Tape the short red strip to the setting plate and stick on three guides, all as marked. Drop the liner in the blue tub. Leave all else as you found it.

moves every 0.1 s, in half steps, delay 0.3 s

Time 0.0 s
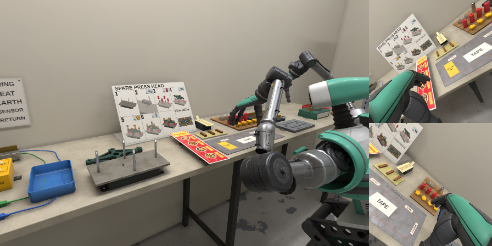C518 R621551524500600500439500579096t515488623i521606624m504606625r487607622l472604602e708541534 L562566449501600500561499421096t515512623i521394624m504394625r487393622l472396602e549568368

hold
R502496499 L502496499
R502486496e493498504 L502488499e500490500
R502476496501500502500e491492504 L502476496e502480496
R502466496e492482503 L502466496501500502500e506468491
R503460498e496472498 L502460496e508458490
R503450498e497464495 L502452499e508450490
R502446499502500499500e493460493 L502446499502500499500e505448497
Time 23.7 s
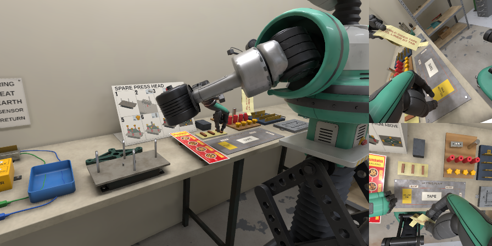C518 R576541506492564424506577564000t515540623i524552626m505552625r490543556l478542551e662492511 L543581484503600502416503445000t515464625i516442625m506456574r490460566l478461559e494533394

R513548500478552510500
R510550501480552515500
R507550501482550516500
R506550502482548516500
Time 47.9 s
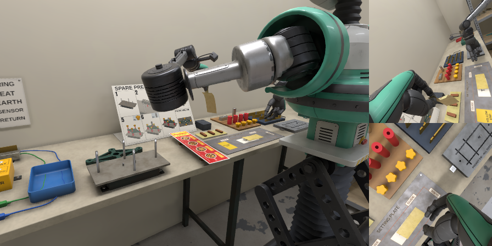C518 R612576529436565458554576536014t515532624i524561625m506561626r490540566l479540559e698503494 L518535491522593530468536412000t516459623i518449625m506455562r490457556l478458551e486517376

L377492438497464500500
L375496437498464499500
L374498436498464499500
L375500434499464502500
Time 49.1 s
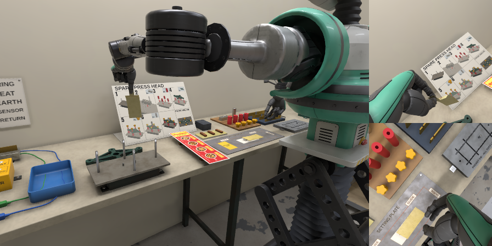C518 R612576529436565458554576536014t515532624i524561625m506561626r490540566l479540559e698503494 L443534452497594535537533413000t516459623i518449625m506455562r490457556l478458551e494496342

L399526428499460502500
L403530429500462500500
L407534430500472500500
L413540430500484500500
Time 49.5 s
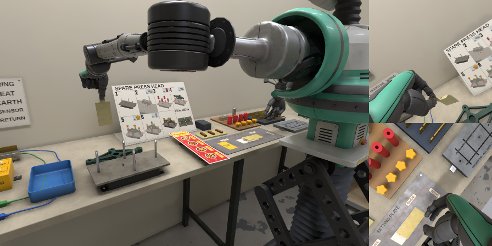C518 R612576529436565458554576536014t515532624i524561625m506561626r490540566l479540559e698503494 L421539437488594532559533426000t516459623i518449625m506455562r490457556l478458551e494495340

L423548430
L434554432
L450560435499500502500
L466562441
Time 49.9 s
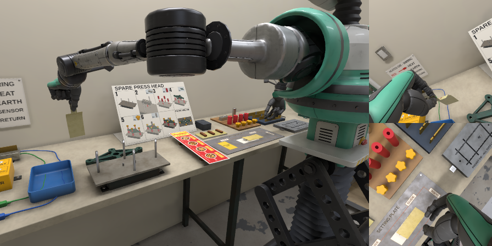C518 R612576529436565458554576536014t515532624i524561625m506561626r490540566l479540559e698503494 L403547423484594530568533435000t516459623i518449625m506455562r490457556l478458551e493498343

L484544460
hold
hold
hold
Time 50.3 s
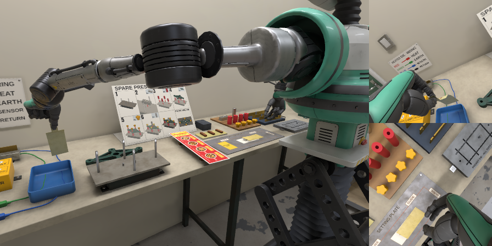C518 R612576529436565458554576536014t515532624i524561625m506561626r490540566l479540559e698503494 L395558412484594530568533435000t516459623i518449625m506455562r490457556l478458551e492502345

hold
L502532491
L504566483500498500500
L508588475498498499500
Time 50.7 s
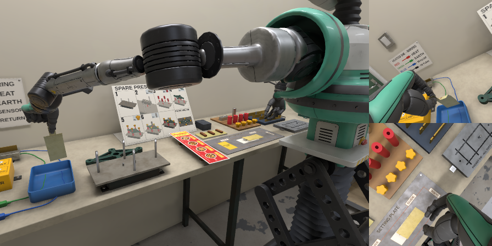C518 R612576529436565458554576536014t515532624i524561625m506561626r490540566l479540559e698503494 L395558411483594530568533435000t516459623i518449625m506455562r490457556l478458551e492502345

L509582474498498499500t503492498i501511496
L510566472498498499500
L513554475497498497500
L515546473496500499500
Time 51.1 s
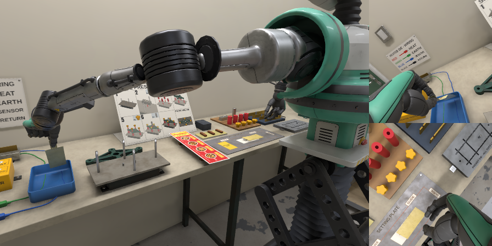C518 R612576529436565458554576536014t515532624i524561625m506561626r490540566l479540559e698503494 L396570408483594529569532435000t516459623i518449625m506455562r490457556l478458551e492505346

L519552469493500496500
L522562461490500494500
L516550472491500495500
L509526486
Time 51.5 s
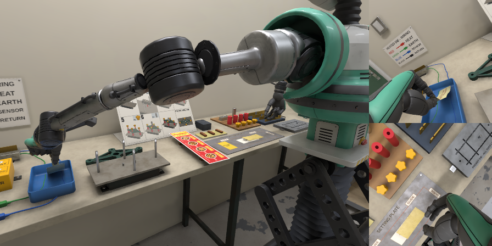C518 R612576529436565458554576536014t515532624i524561625m506561626r490540566l479540559e698503494 L399583401485595526570529435000t516460624i517449625m506455562r490457556l478458551e492508346

hold
hold
hold
hold
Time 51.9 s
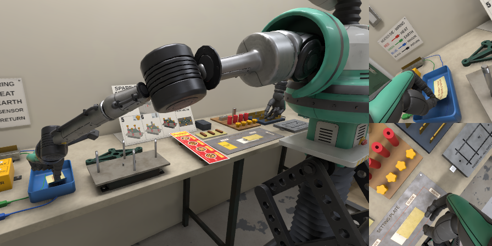C518 R612576529436565458554576536014t515532624i524561625m506561626r490540566l479540559e698503494 L402590398487597522570525433000t516460624i517449625m506455562r490457556l478458551e493510345

Lt502491497i502508496
Lt501496499i501504499
Lt500501500i500499500
hold
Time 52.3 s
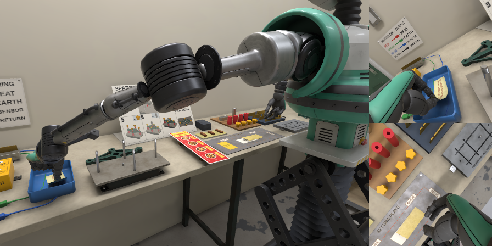C518 R612576529436565458554576536014t515532624i524561625m506561626r490540566l479540559e698503494 L402590398487597522570525433000t516460624i517449625m506455562r490457556l478458551e493510345

Lt500502500i499499500
Lt500502500i499498500
Lt500504500i499496500
Lt500510500i499489500m500501505r500502504l501502502
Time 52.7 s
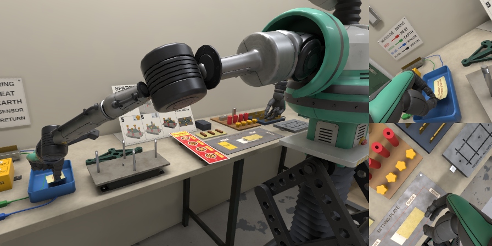C518 R612576529436565458554576536014t515532624i524561625m506561626r490540566l479540559e698503494 L402590398487597522570525433000t515461624i517448625m506455562r490457556l478458551e493510345

Lt500510500i499488500m500501504l500501503
Lm500501508r500502507l501502506
Li499495500m500500504r500500504l500501504
Lm500499504r500500503
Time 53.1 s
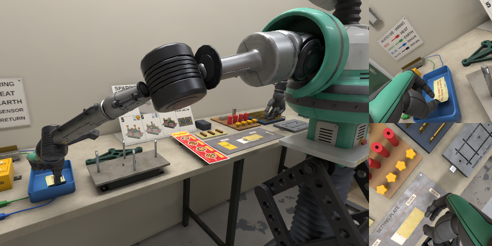C518 R612576529436565458554576536014t515532624i524561625m506561626r490540566l479540559e698503494 L402590398487597522570525433007t515469624i516439625m506456566r490459558l478459553e493510345

Lm500500502r500500502l500500502
Lm500500502
Lm500500502r500500502
Lm500500502r500500502l500500502
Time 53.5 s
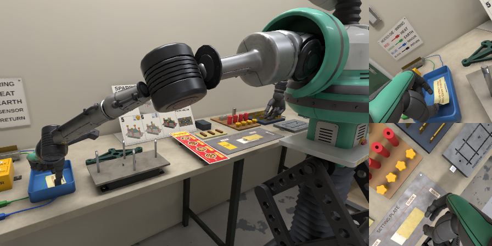C518 R612576529436565458554576536014t515532624i524561625m506561626r490540566l479540559e698503494 L402590398487597522570525433013t515473624i515434625m506456570r490459563l478460557e493510345

hold
Lm500500502
Rt500496500i499504500m500504500 L501496498t500504500i500495500r500501501
R496500499501494498500t500490500i499510500m500510500 L501488496t500510500i500490500
R493502496503490497500t500485500i500515500m500515500 L500480494t500515500i500485500
R491502495504488495500t500482500i500518500m500517500e487494513 L501476493501498498500t500514500i500486500
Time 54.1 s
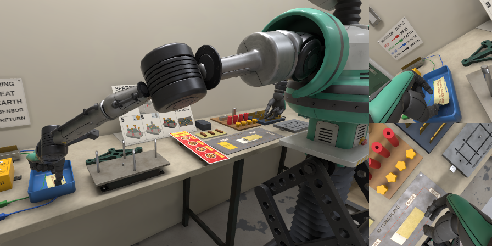C518 R612576529436565458554576536015t515532624i524562625m506562626r490540566l479540559e698503494 L402590398487597522570525433014t515473624i515433625m507456574r490459566l478460560e493510345

R493504496505488494500t500483500i500516500m500516500 L501474490
R491502498505488494500 L504476501501502498500e506494487
R493504496502490494500 L508478512e511520481
R493502496503492497500 L503476497500500500500e520530473
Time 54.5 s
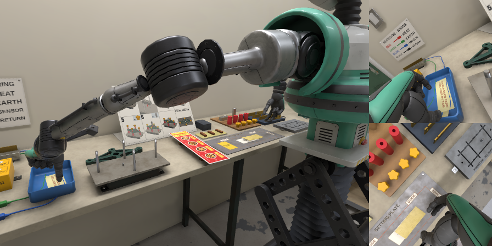C518 R611576529441567455553574542053t515513624i524581625m506581626r490540566l479540559e696502496 L402585396487597522571525434038t515489624i515417625m507456574r490460566l478460560e493506343

R494502498503492497500 L494468482499496502500e520522473
R494500495504490495500 L494466482
R493502496504490495500 L500470494
R493502496504492495500 L500472500
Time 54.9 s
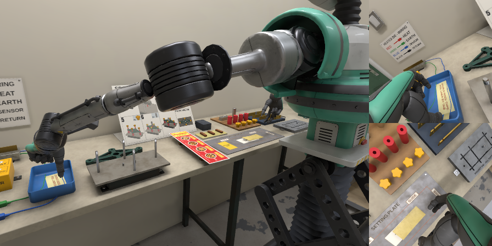C518 R609577528446570453552571546063t515507624i523586625m506586626r490540566l479540559e694502497 L402581397488597522570524433040t515490624i515416625m507456574r490460566l478460560e496510339

R490504497505488497500 L514468509e514506480
R484506492509478492500 L539458525e531518463
R476510488513468490500 L564452538e543534455
R473510485516464487500 L581452550e549542457
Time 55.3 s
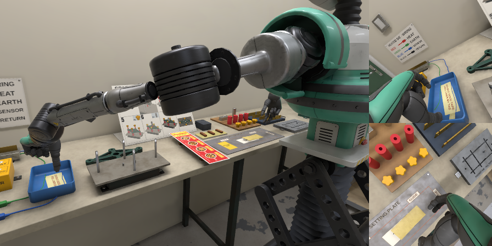C518 R608578527452573452551568552064t515507624i523586625m506586626r490540566l479540559e692502499 L403575397487597523571525434040t515490624i515416625m507456574r490460566l478460560e498510336

R472510484517464489500 L590460557498510499500e540540471
R472510484517462489500 L596472562496532499500
R472512484519462490500 L600478568493552496500
R471512481521462491500 L606482570493560496500
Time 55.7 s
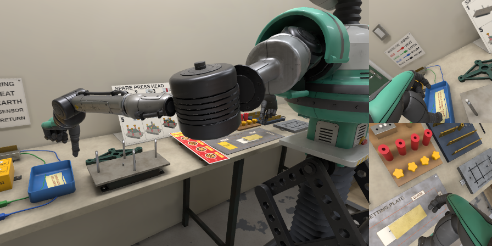C518 R604580525467580450543560567064t515507624i523586625m506586626r490540566l479540559e687503501 L416567405487597523570525433040t515490624i515416625m507456574r490460566l478460560e505515329

R471512481521462494500 L610484574493560496500e488492508
R471512481519462495500 L615488575493560499500
R473512483521462497500 L619490579493560499500
R474512481523460498500 L619490582493558499500
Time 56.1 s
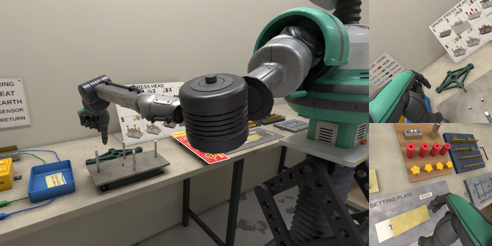C518 R599583522486588455527547584064t515507624i523586625m506586626r490540566l479540559e681503505 L437562418496598521545520413040t515490624i515416625m507456574r490460566l478460560e508519328

R474514481523460498500e481500507 L621494583493558499500e462464530
R474514481521462500500e481500507 L622498581492556501500e455448538
R474512481522464502500e485502506 L623500580493556502500e449438554
R476512482520464504500 L622502581495556503500
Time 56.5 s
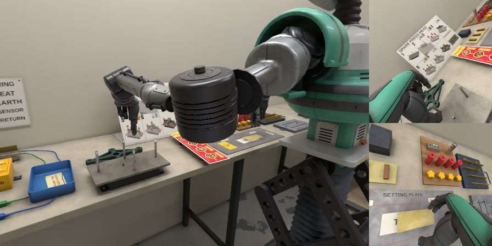C518 R594586518498594467503533594064t515507624i523586625m506586626r490540566l479540559e677504507 L460561433503599515508515401040t515490624i515416625m507456574r490460566l478460560e505517330

R477512481519464505500 L621504580495558503500
R479514482519464505500 L619506579493558505500e447396607
R480512483518466507500 L618510578495558506500e458408624
R482512485518468507500 L618514578496558505500
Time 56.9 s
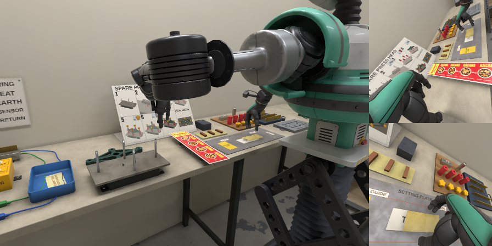C518 R589589515504598483475517595064t515507624i523586625m506586626r490540566l479540559e673505508 L488561450505600508465509407040t515490624i515416625m507456574r490460566l478460560e492500345

R483510486515470507500 L613516574496558505500e486436647
R483510486514470509500 L607518571496560507500
R487508487510476506500 L601522569499550507500
R494504492506488505500 L598528567500528503500
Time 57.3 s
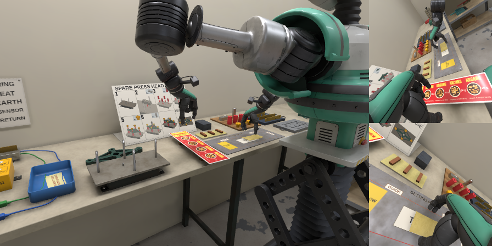C518 R585591512502600496453505588064t515507624i523586625m506586626r490540566l479540559e673507508 L512564465504600501431503428040t515490624i515416625m507456574r490460566l478460560e486484371

L591536560
L581546552
R500500500500500500500 L560544540e522506573
L530528523e513502540
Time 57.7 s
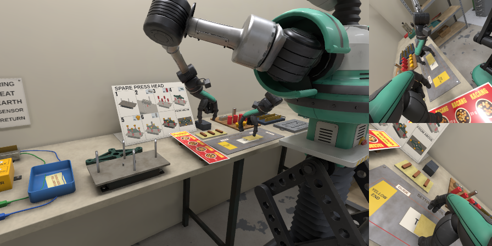C518 R583592511499600501444499583064t515507624i523586625m506586626r490540566l479540559e674508507 L529568476501600499416500446040t515490624i515416625m507456574r490460566l478460560e487481391

Le507498516
hold
hold
hold
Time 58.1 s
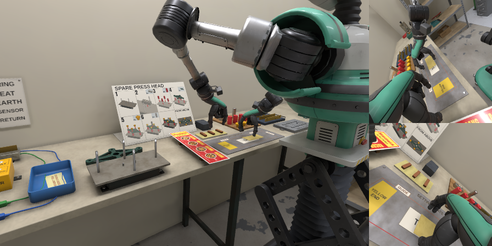C518 R583592511499600501444498583064t515507624i523586625m506586626r490540566l479540559e674508507 L540575482501600500416501445040t515490624i515416625m507456574r490460566l478460560e491482405

hold
hold
R502500501
hold
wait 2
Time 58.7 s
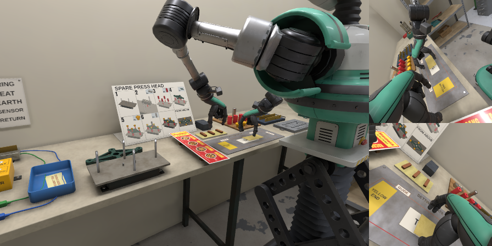C518 R583592511499600501444498583064t515507624i523586625m506586626r490540566l479540559e674508507 L539575482501600500416501445040t515490624i515416625m507456574r490460566l478460560e491482405

R500514500
R501528498e487508503
R503536497
R501532498501500498500
R501526498
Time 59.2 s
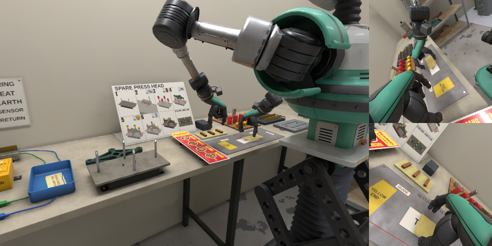C518 R583595511499600501444499583064t515507624i523586625m506586626r490540566l479540559e673509507 L539575482501600500416501445040t515490624i515416625m507456574r490460566l478460560e491482405

R500516497
R500508500
hold
hold
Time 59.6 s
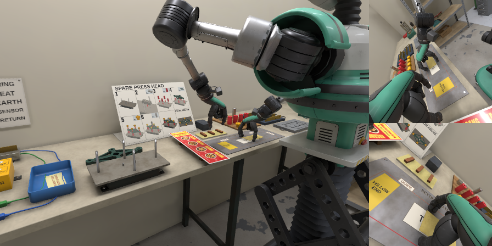C518 R583600510499600501444499583064t515507624i523586625m506586626r490540566l479540559e671511508 L539575482501600500416501445040t515490624i515416625m507456574r490460566l478460560e491482405

hold
R500502500t500506500i500495500m500495500
R501500498
Ri500495500m500495500
Rt501506500i500495500m500495500
Ri500495500m500495500
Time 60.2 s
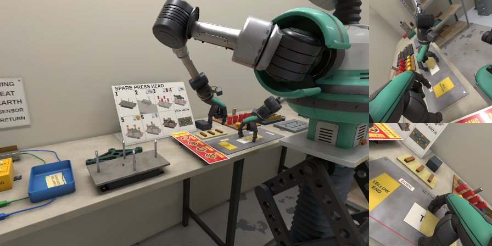C518 R583600511500600501444499583064t515507624i523585625m506586626r490540566l479540559e671511508 L539575482501600500416501445040t515490624i515416625m507456574r490460566l478460560e491482405

Rt500505500i501500500m500499500
Rt500505500i500501500
hold
Rt500505500
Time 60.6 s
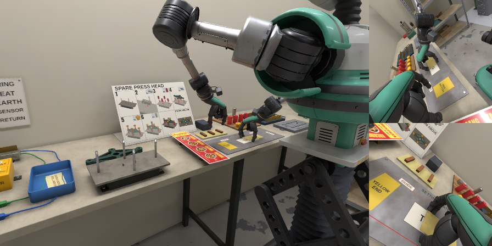C518 R583600510500600501444499583052t515513624i524580625m506579626r490540566l479540559e671511508 L539575482501600500416501445040t515490624i515416625m507456574r490460566l478460560e491482405

Rt500505500
hold
R500500503497500503500
R502498504496500507500i500498500m500497499
R505494504491500514500t501511498i500494499m500493498r500501498l500500498
R505490504489500519500t502519497i499491499m500490498r500500497
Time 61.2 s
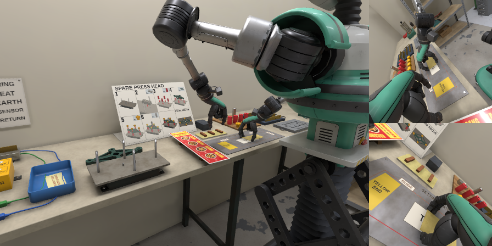C518 R583600510499600500444499583050t515516624i524581625m506581626r490540566l479540559e672511507 L539575482501600500416501445040t515490624i515416625m507456574r490460566l478460560e491482405

R506488505486500523500t501519496i499491499l500500497
R507490504485500524500t501512498m500494499r500500497
R508488506484500526500i500496500m499493499r500500497l501500498
R508488506482500524500t501512497i500495499m499491498l501501498
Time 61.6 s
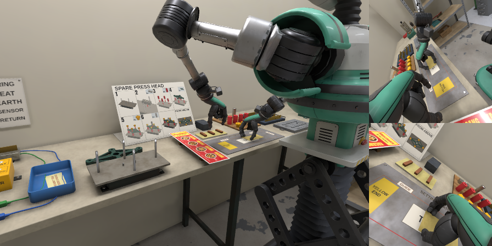C518 R584599511488599493444499583036t516524624i523574625m507576625r490540563l479540557e679511505 L539575482501600500416501445040t515490624i515416625m507456574r490460566l478460560e491482405

R509490505484500523500t500509498i500493499m500493499r500500497l500501498
R507492504485500521500t499491503i501501501m500501502r500500505l500499504
R506496502491500514500t499493504i501500502m501499503
Rt499494503i501500501m500499502
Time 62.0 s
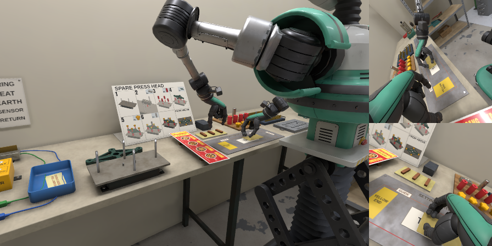C518 R584597511473595483444499583017t516536621i523569624m506568623r491540561l479540555e685510502 L539575482501600500416501445040t515490624i515416625m507456574r490460566l478460560e491482405

Rt499501501i500496500m500495500
Rt500504500i500495500m500494500
Rt500504500i500496500m500495500
Rt500504500i500496500m500495500
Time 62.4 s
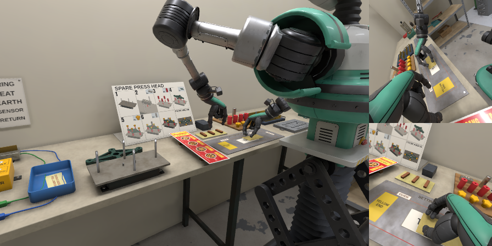C518 R585596512466591478444499583021t515531624i524567625m506566626r491540566l479539559e689510499 L539575482501600500416501445040t515490624i515416625m507456574r490460566l478460560e491482405

Rt500504500i500495500m500494500
Rt500504500m500494500
R498500499t500504500i500495500m500494500
Rt500504500i500495500m500494500
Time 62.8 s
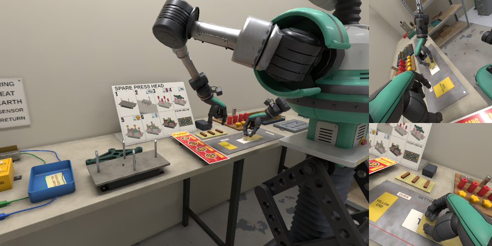C518 R585596512466592478444499583009t515536624i524562625m506559626r491540566l479539559e689510499 L539575482501600500416501445040t515490624i515416625m507456574r490460566l478460560e491482405

Rt500504500i500495500
Rt500504500i500495500
Ri500495500
R498494499505500494500t500501500i500498500m500501499
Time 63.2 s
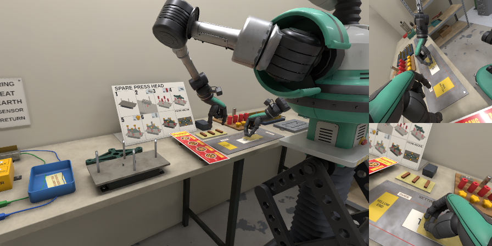C518 R585596511466592478444499583000t515540624i524556626m506552626r491540566l479539559e689510499 L539575482501600500416501445040t515490624i515416625m507456574r490460566l478460560e491482405

R494488495513500482500t499493501i500506501m500508500e476488516
R490484494519500471500t499486500i500510500m500514500
R488484493523500467500t500484500i500516500m500516500
R488484493523500467500t500488499i500512499
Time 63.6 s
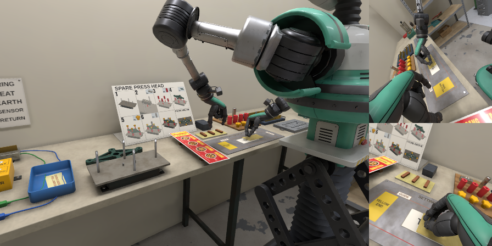C518 R585596511468593480444498583000t515541625i524552626m506552626r491540566l479539559e689510500 L539575482501600500416501445040t515490624i515416625m507456574r490460566l478460560e491482405

R488482493523500467500
R491486495517500473500
R497492497510500485500
hold
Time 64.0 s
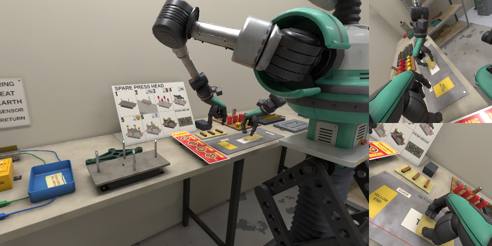C518 R583592511493600497444498583028t515525625i524568625m506569625r491540566l479539559e678508506 L539575482501600500416501445040t515490624i515416625m507456574r490460566l478460560e491482405

R501500498
hold
hold
Rt500496501i499506502m500497498
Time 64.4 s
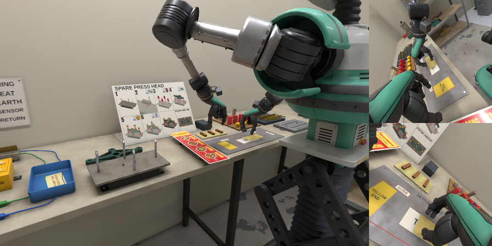C518 R583591510499600501444498583030t515524624i524569625m506569625r491540566l479539559e674508507 L539575482501600500416501445040t515490624i515416625m507456574r490460566l478460560e491482405

Rt500485502i497518502m499483486
Rt500474501i495526501m499474467
Rt501472499i495526498m499480461
Rt500476497i494520496m501491465
Rm501498482
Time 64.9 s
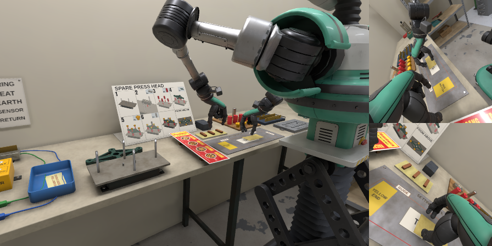C518 R583591510499600501443498582035t515520625i523576627m506564622r491540566l479539559e674508507 L539575482501600500416501445040t515490624i515416625m507456574r490460566l478460560e491482405

hold
Rm500500496
hold
hold
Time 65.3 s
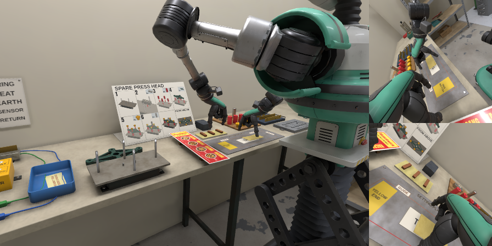C518 R583591510499600501444498583069t515490624i516604624m506543578r491540566l479539559e674508507 L539575482501600500416501445040t515490624i515416625m507456574r490460566l478460560e491482405

hold
Rt500508502i499491502
Rt500514502i499485502
Rt501515500i500483497
Rt500512497i500488493
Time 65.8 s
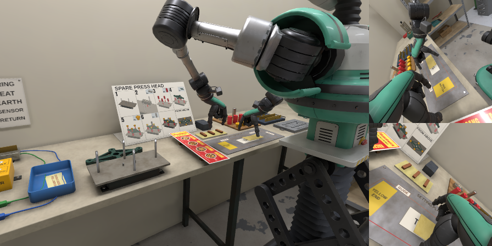C518 R583591510499600501444498583071t515488623i516605624m506543575r491540566l479539559e674508507 L539575482501600500416501445040t515490624i515416625m507456574r490460566l478460560e491482405

Rt500509492i500490486
Rt500511484i501490485
Rt501510485i502490489
Rt501511489i502490495
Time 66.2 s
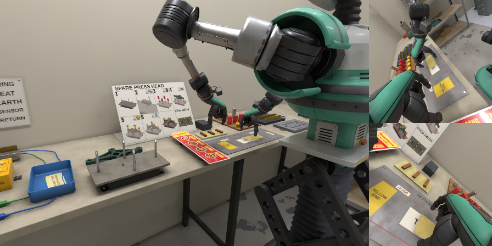C518 R583591510499600501444498583046t515504624i515586622m506543575r491540566l479539559e674508507 L539575482501600500416501445040t515490624i515416625m507456574r490460566l478460560e491482405

Rt501511495
Rt501510499i500495500
Rt500503500i500496501
Ri500497500
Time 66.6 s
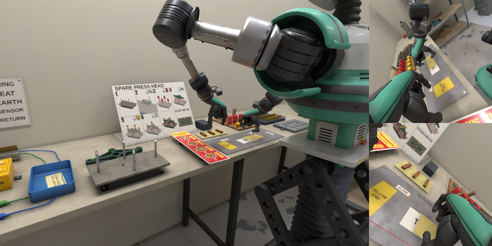C518 R583591510499600501444498583025t516518607i517572607m506543575r491540566l479539559e674508507 L539575482501600500416501445040t515490624i515416625m507456574r490460566l478460560e491482405

Rt500499500i500498500
Rt500502500
Rt500501499i500498499m500500499
Rt500502500i500499500m500501500
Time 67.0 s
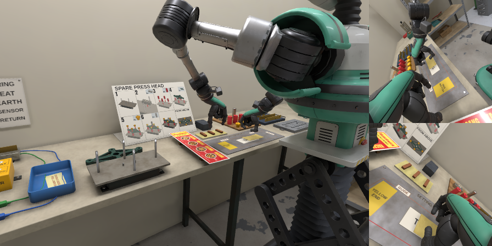C518 R583591510499600501444498583017t517523607i517568608m506543574r491540566l479539559e674508507 L539575482501600500416501445040t515490624i515416625m507456574r490460566l478460560e491482405

Rt500501499i500498499
Rt501501500i500501500m500500501
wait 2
Rt499497500i499504500
Rt499491501i499509500
Rt498488503i498512503
hold
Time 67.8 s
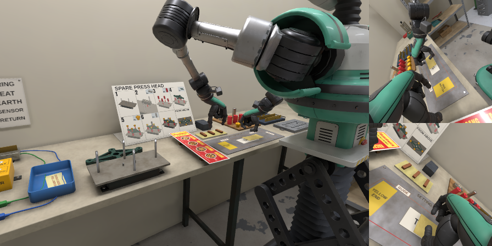C518 R583591510499600501444498583014t518526606i517568607m506543575r491540566l479539559e674508507 L539575482501600500416501445040t515490624i515416625m507456574r490460566l478460560e491482405

hold
hold
hold
hold
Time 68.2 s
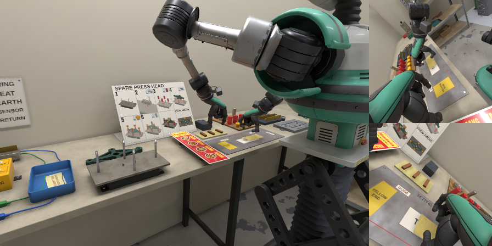C518 R583591510499600501444498583032t516514609i515580610m506543575r491540566l479539559e674508507 L539575482501600500416501445040t515490624i515416625m507456574r490460566l478460560e491482405

Rt500498503i500503504
hold
hold
Rt500499502
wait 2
R500518500
R498534499e482512503
R498544499500502500500
R497538500
